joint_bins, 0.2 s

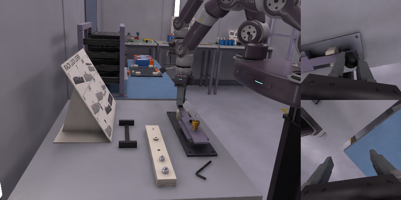R joints 46 11 41 96 0 34 72, 305 -442 169, -1 1 -100, 88 -47 -1, 94. L joints -54 50 21 72 0 36 -150, 338 -197 75, 0 0 -100, -40 -92 0, 31. Torso joints 811. Base. Camera 603 834 419, -12 -94 -31, -99 11 5

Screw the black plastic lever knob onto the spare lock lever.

128 128 128 128 128 128 128 255 128 128 128 128 128 128 126 1 128 128 128 128
